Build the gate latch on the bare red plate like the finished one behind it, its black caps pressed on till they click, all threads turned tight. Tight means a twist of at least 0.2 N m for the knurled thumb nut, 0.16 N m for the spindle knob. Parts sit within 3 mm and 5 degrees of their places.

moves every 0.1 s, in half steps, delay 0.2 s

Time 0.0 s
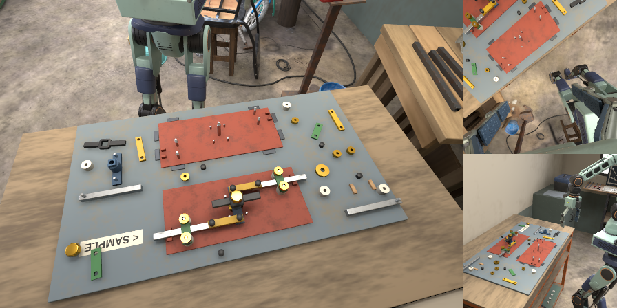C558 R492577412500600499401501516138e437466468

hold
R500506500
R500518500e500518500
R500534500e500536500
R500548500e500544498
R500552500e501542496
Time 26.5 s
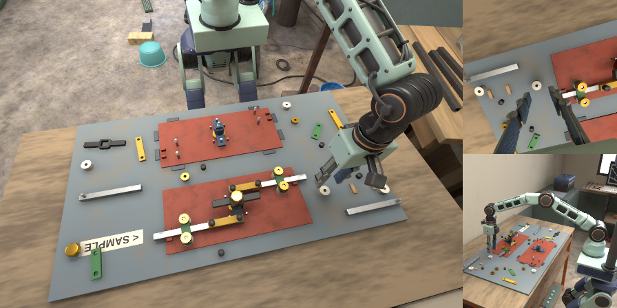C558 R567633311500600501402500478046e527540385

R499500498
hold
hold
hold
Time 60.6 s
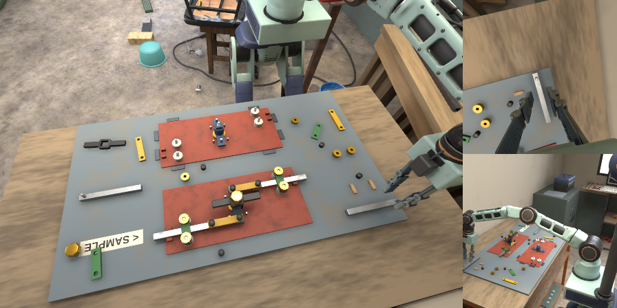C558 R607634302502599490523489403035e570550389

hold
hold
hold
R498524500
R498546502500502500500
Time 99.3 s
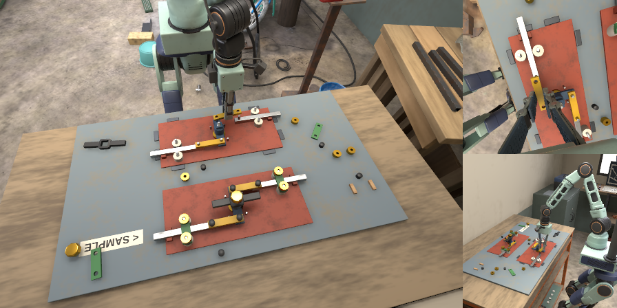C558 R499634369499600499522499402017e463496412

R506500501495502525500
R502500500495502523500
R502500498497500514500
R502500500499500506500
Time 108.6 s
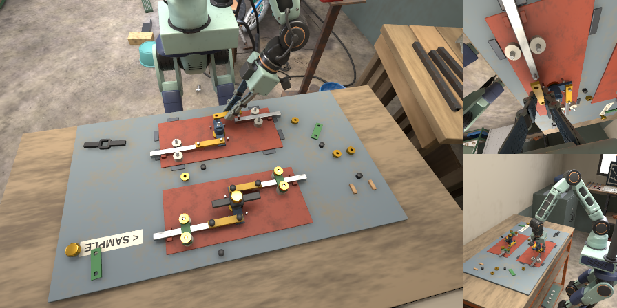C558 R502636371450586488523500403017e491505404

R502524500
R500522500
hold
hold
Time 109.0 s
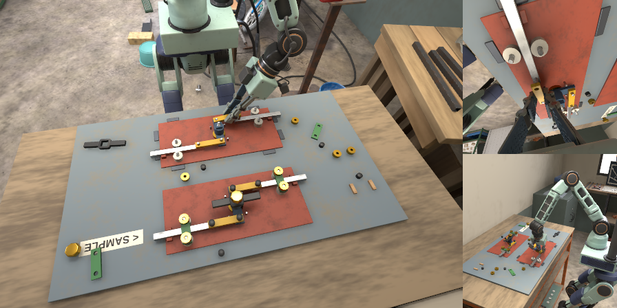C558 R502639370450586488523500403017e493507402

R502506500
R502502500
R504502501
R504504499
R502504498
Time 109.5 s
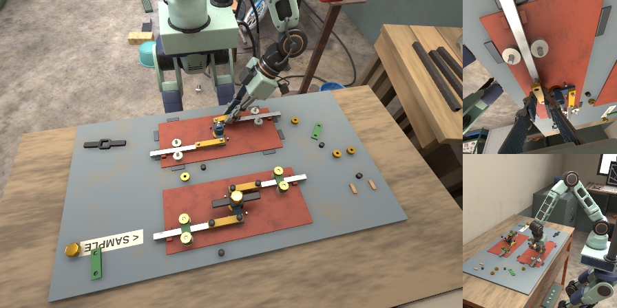C558 R502639370450586488522500403017e493507402

R500506498
R500506500
hold
R502508502
hold
R502510500
R502512500
hold
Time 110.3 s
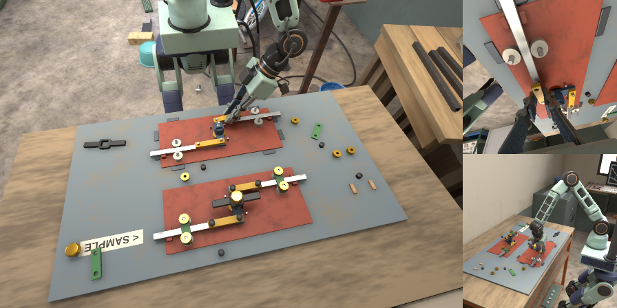C558 R502639370450586488522499403017e493507402

hold
R500500500
R500488500
R500476500
R498472500
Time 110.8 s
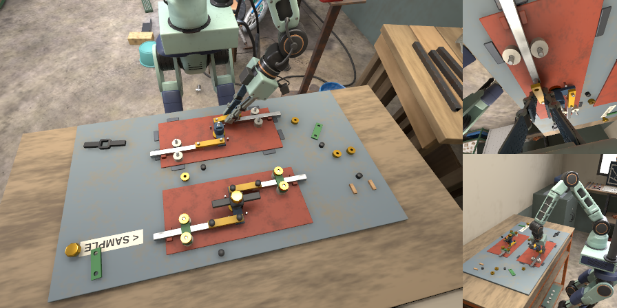C558 R502639370450586488523500403017e493507403

R500484500
hold
hold
R500498500
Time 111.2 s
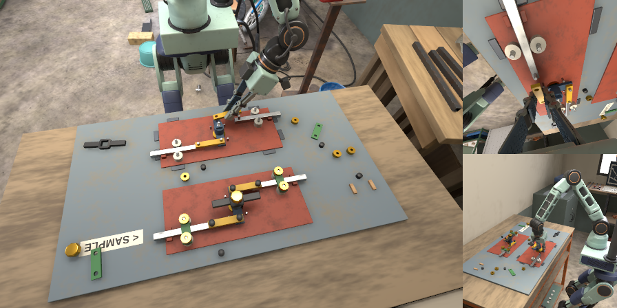C558 R502635370450586488523500403017e491505405

hold
hold
hold
R502502500498500512500
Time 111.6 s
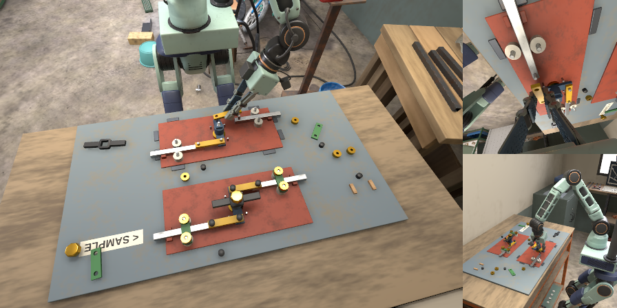C558 R502635370450586488523500403017e491505405

R502502498496500522500
R504502499497500516500
hold
hold
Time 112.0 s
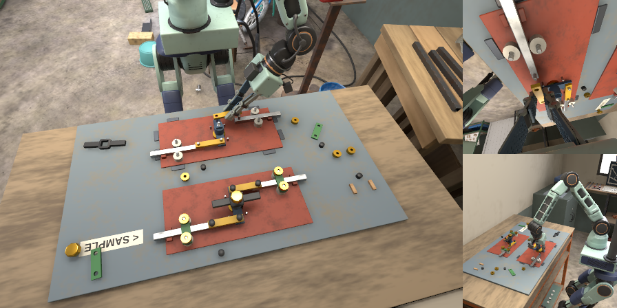C558 R503635370442580487522500403017e497508403

hold
hold
R502502500
R502506500
R502514502
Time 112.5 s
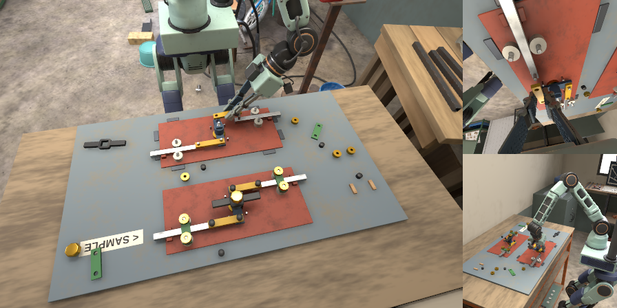C558 R502635370442580487522500403017e497508403

R500522502
R500524500
R500522500
R500514500
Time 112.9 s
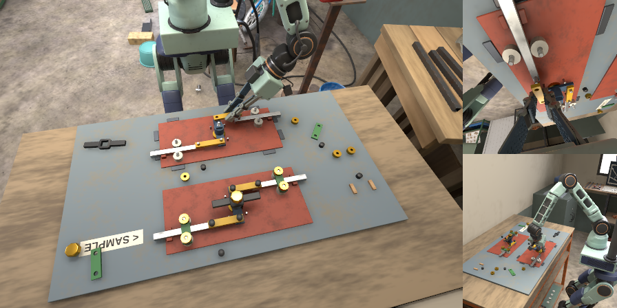C558 R502639371442580487522500403017e499511401

R500510500
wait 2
R500506500
R498502500
R498502498
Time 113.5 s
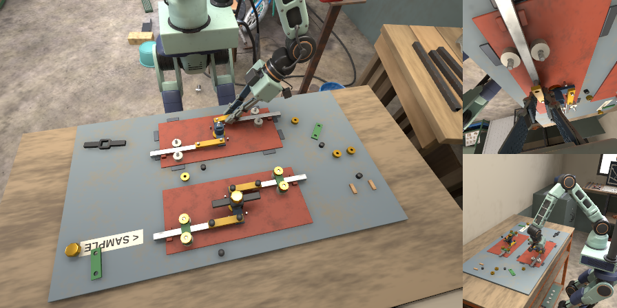C558 R503640371441580487522500403017e499511401

R498504498
R498504500
R498506502
R500506502
R502506500
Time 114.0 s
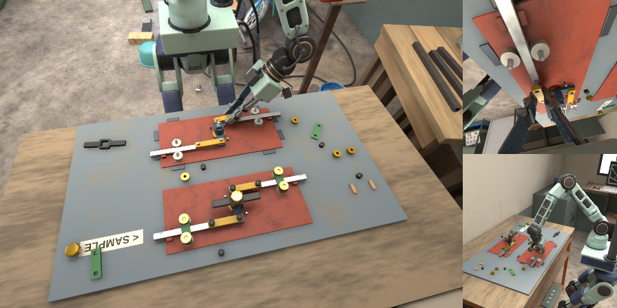C558 R502640371441580487522500403017e499511401

R500508498
hold
hold
R498510500
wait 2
R498496500
R498484500
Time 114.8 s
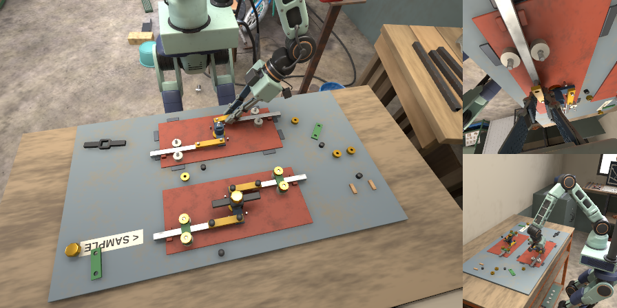C558 R503640371441580487522500403017e499511401

R498474500
R500474500
R502486500
R502494500500500502500
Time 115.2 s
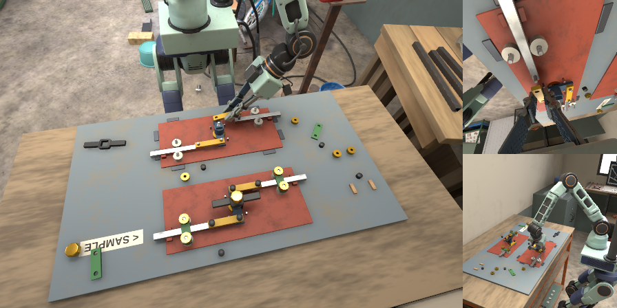C558 R502636371442580487522500403017e497508403

hold
R500500500
hold
hold
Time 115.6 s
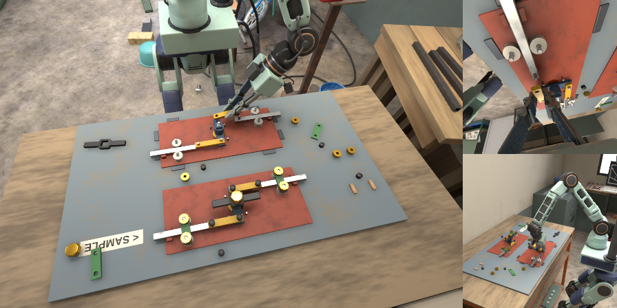C558 R502635371441580487522500403017e497508403

R502502500500500512500
R502502498498500520500
R504504499499500516500
hold
hold
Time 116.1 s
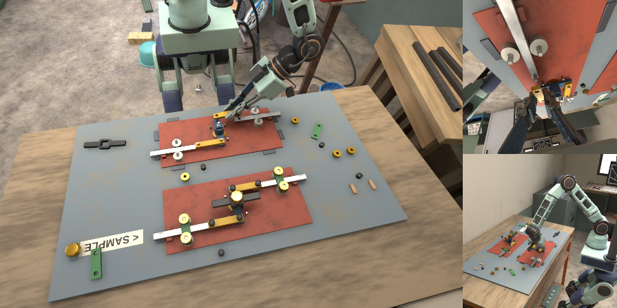C558 R503636370434574486522502402017e502513402

hold
hold
R500504500497500505500
R500510500496500511500
R500516500
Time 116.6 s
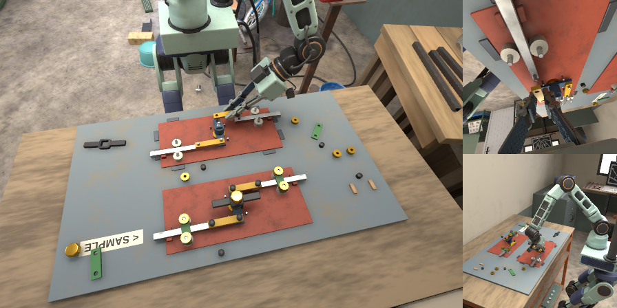C558 R503636370433573486522501402017e503514401

R500522500
R500524500
R500522500
hold
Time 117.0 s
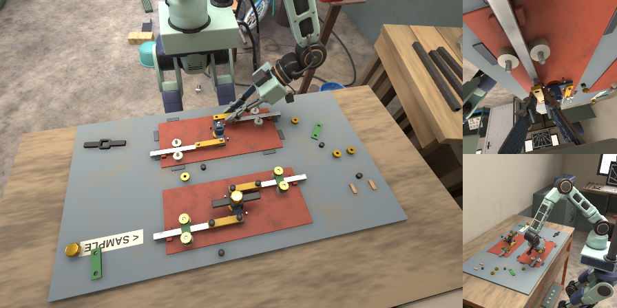C558 R503639371430570485522501402017e507518400

R500510500
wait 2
R500506500
R500502500
R502502502
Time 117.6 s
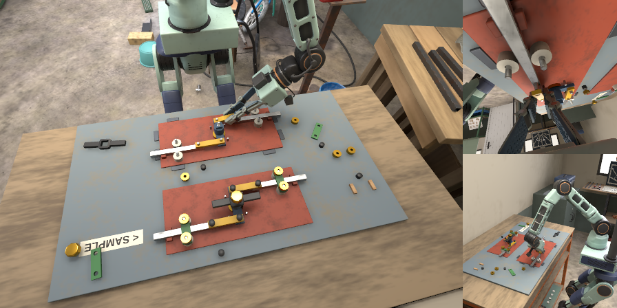C558 R503640370430569485522501402017e508519399

R502504502
R502506500
R502506498
R500506500
R498506500
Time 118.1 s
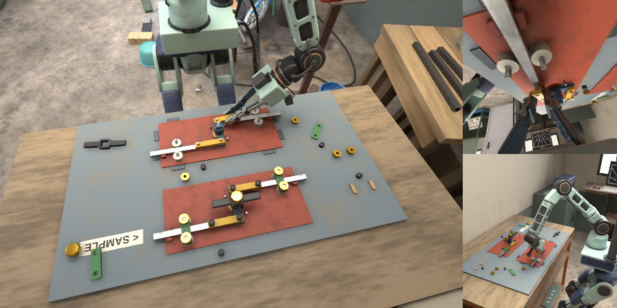C558 R503640370430569485522501402017e508519399

R498508502
R499508504
R500510502
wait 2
R500498500
R500484500
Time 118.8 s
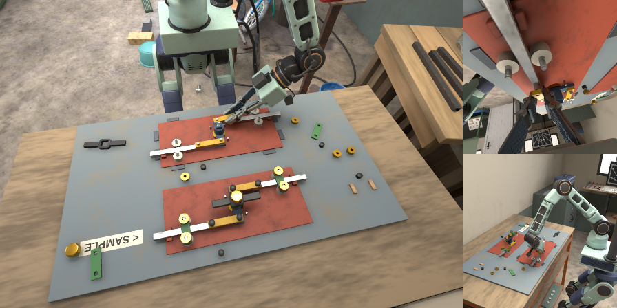C558 R503640370430569484522501402017e508519399

R500474500
R500474502
R502484500
hold
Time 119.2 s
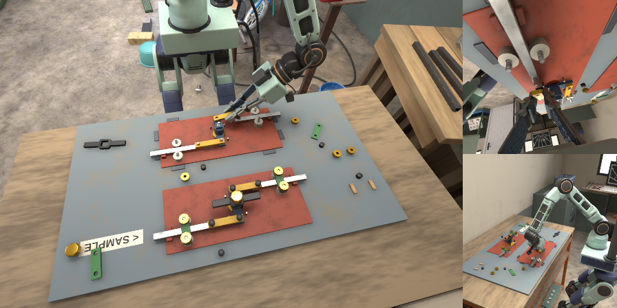C558 R503636371430570485522501402017e506515401

hold
hold
hold
R500504500
R500508500
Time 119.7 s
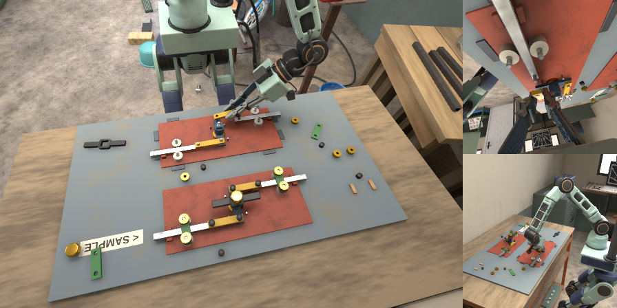C558 R503636371430570485522501402017e506515401

R500510500e500508490
R500510500
R500510500
R502508500
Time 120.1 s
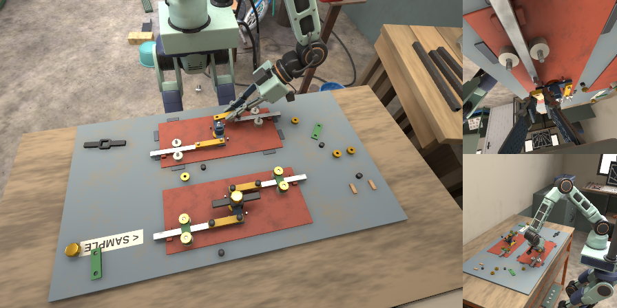C558 R503638370430570485522501402017e506516400

R504506501
R506502501
hold
hold
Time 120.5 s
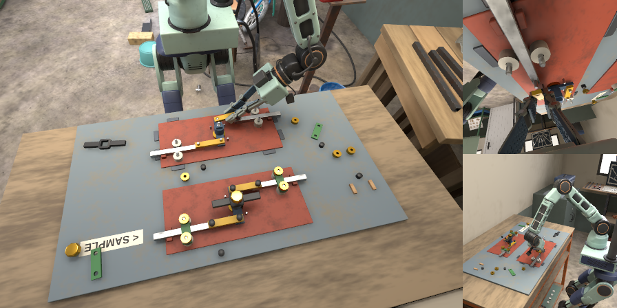C558 R504639371430570485522501402017e507517399

R502500500
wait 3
R504502503
R504504503
R504508501
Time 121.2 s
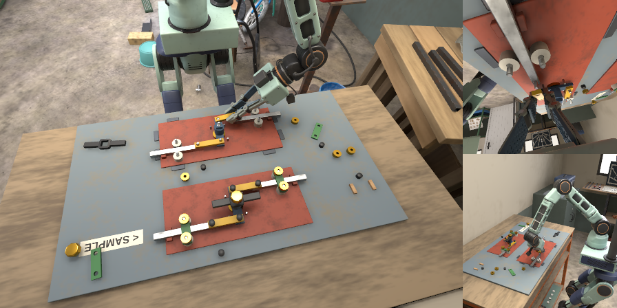C558 R504639371430570485522501402017e507518399

R502510500
R500512500
R500512500
R500516500
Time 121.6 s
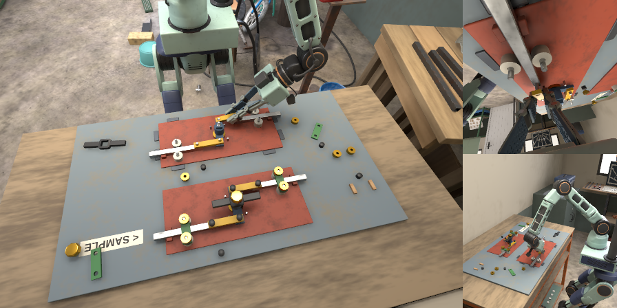C558 R504640371430570485522501402017e508519399

R500518500
R500520500
hold
hold
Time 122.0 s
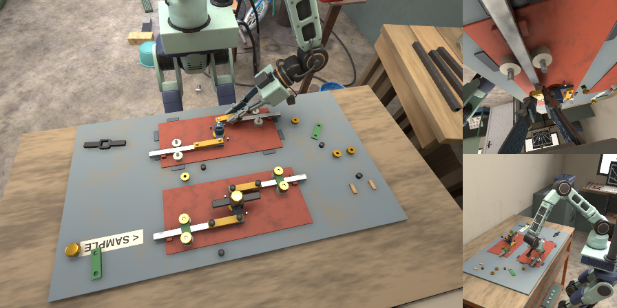C558 R504640371429568484522500402017e509520399

hold
R498508500
R498502498
R496500497
R496502497
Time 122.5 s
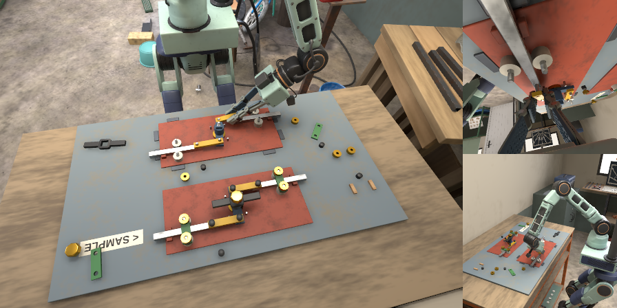C558 R504641371429569485522501402017e508519399

R496504499
R498506500
R500506500
R500504498
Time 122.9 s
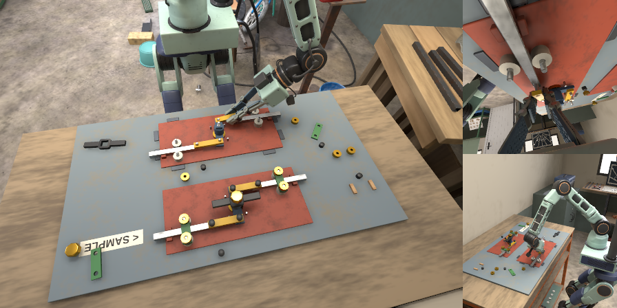C558 R504641371430570485522501402017e508519399

hold
R502504500
R502506500
R500506500
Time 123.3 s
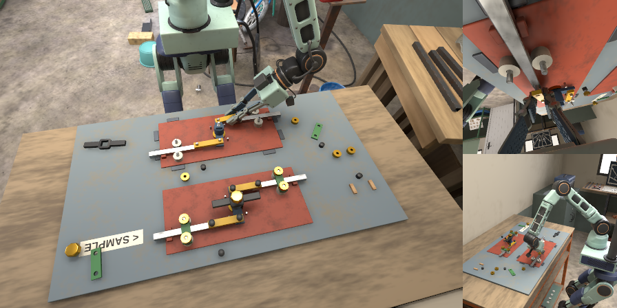C558 R504642371430570485522501402017e508520398

R500506500
R500506500
hold
hold
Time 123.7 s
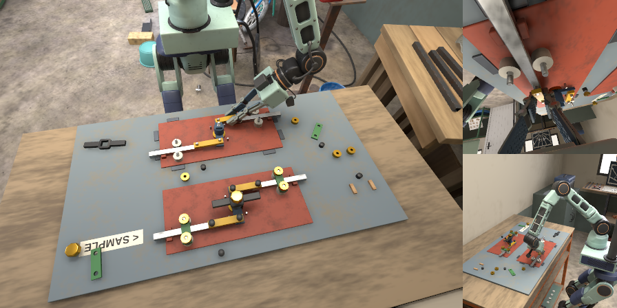C558 R504642371430569485522501402017e509520398

R498502500
R496502499
R494500499
R492500498
hold
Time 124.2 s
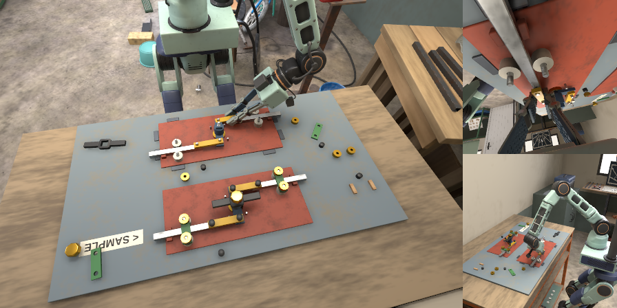C558 R504642371430570485522501402017e508520398

hold
hold
hold
hold
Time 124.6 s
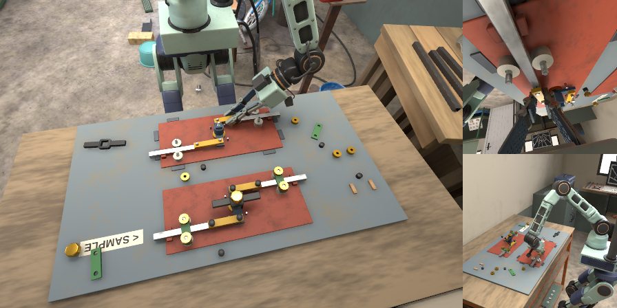C558 R503642371430570485522501402017e508519398

R496502499
R494502499
R494502499
R494502499
hold
R496504499
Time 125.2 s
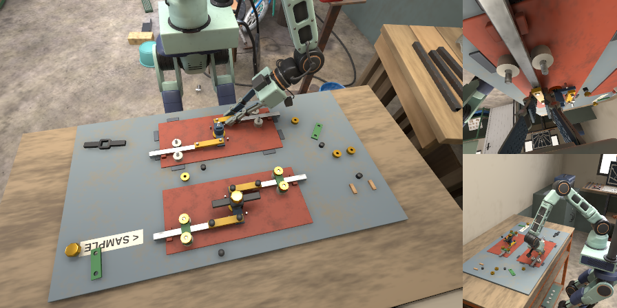C558 R503642371430570485522501402017e508519398

hold
hold
hold
hold
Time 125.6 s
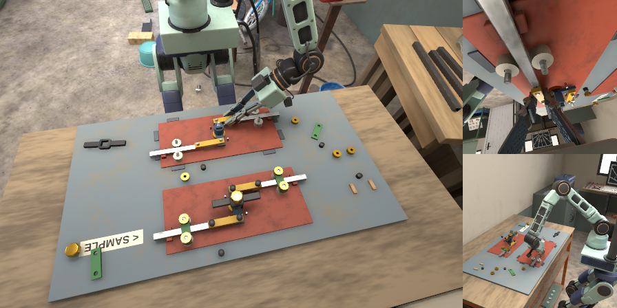C558 R503642370430570485522501402017e508520398

hold
R498504500500500498510
R498504500500500498508
R498502500
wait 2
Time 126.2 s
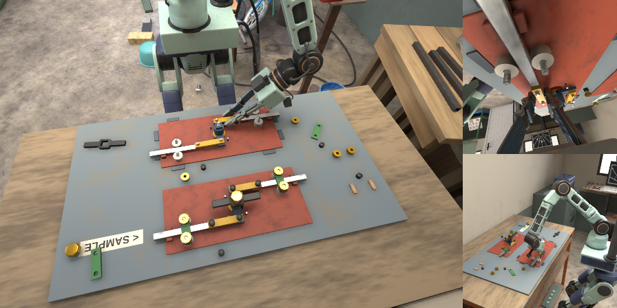C558 R502643370430570485522501402025e508520398

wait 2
R500478500
R504456499500502500500
R528442494502512492500
R556444485504522482503
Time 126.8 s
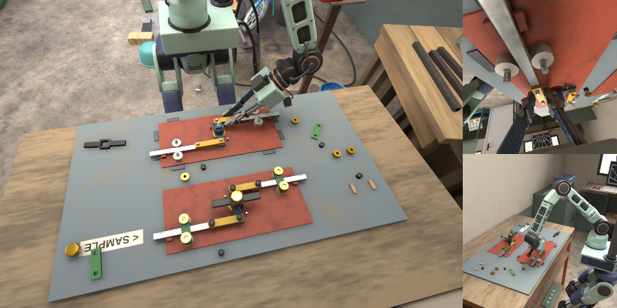C558 R502640370430570485522501402025e506516400

R587456475502536472500
R608472471501546467504
R621484468498550463500
R623492466494550462503
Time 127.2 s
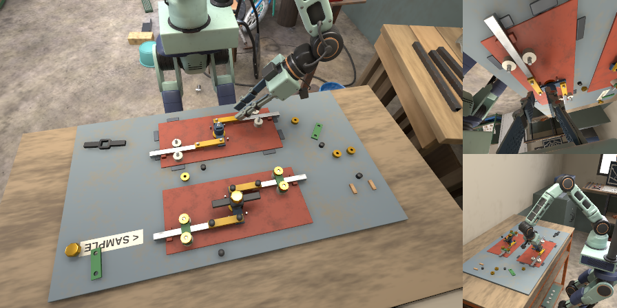C558 R516629367441580499502500400030e502514399

R623496466490550461500
R623502466487550463500
R621508466483550464500
R624512465479552465500e514518493
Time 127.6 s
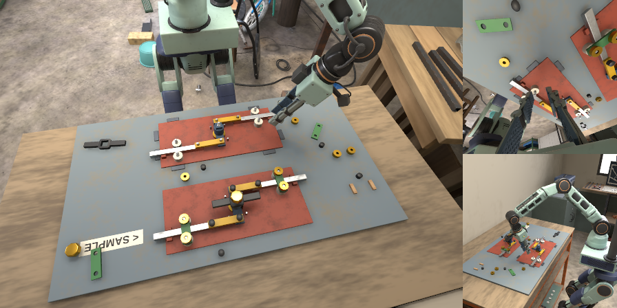C558 R543627359467594512466500406033e503519395

R615520467478548469500
R602526472479542473500
R570532480483528482500
R537532489490516490500
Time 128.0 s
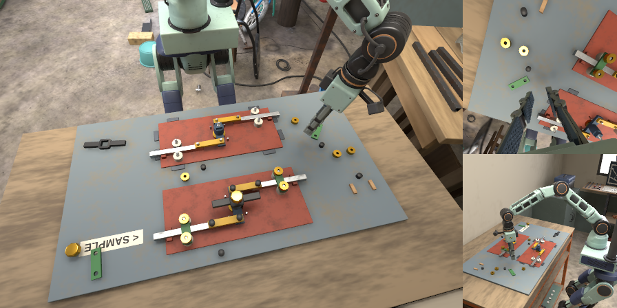C558 R568629352494600505435500424033e508524395

R515522495
hold
hold
hold
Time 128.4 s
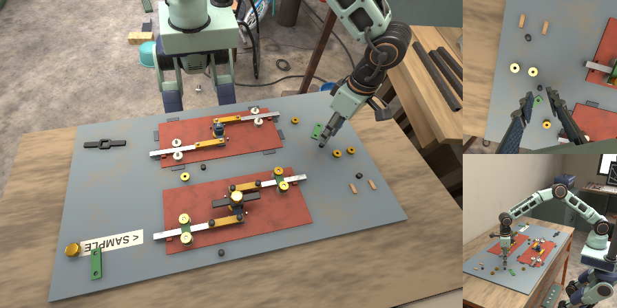C558 R575634350500600500427500432033e510525395

hold
R500528500
R500552498498502500500
R498552500
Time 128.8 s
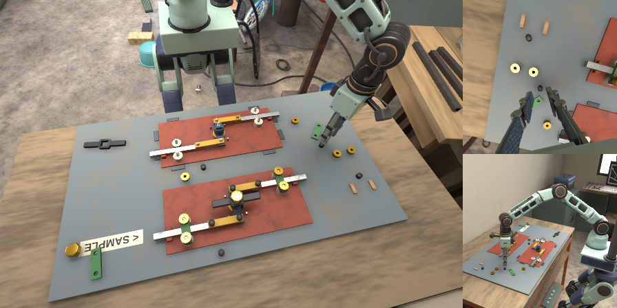C558 R575638350501600499427500432033e510526394

R500534500
R500518500
hold
hold
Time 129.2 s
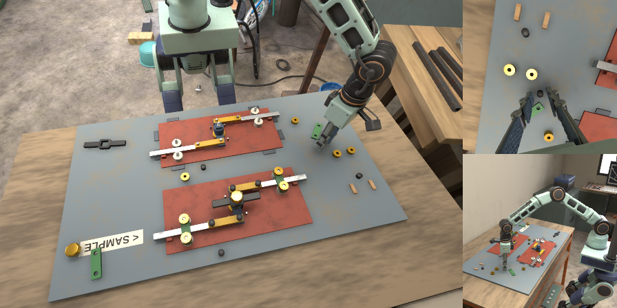C558 R575644350501600499426500432033e512530393

R498500500500500500473
hold
hold
hold
hold
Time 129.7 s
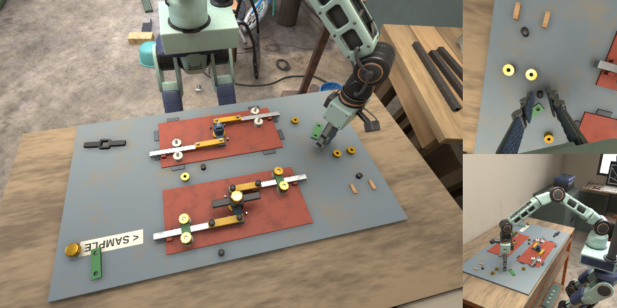C558 R575645350501600499426500432021e512530393

hold
hold
hold
R491480502
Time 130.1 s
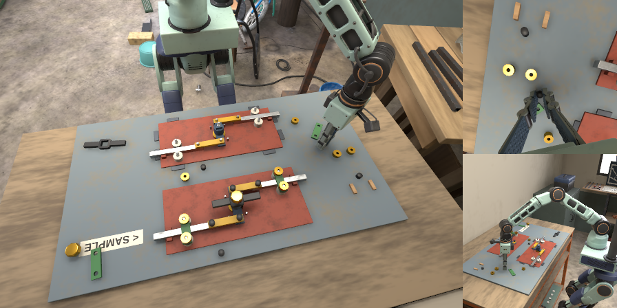C558 R575645350501600499426500432014e512530393

R476460507
R441450518
R410456530
R391462534
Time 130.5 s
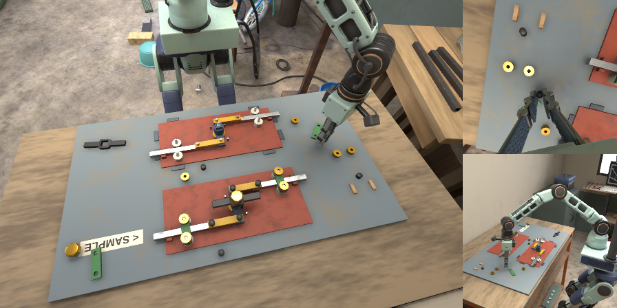C558 R569638352501600498426499432014e507522395

R384470537
R381478541
R379482540
R377486540
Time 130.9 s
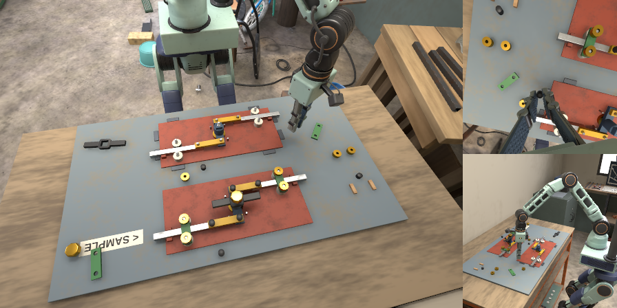C558 R541631361501600498426500432014e491505404

R382492539
R386500538
R399508532
R428518524
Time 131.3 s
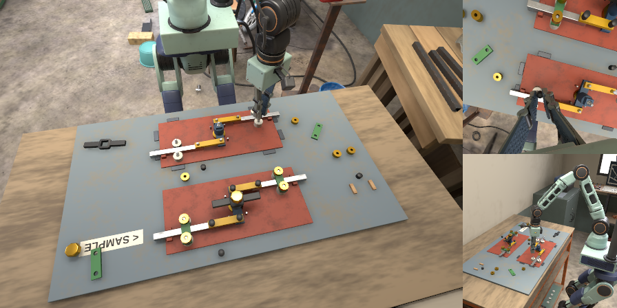C558 R519629368501600498426500432014e477495414

R461524512
R485516503502500502500
R496506501
hold
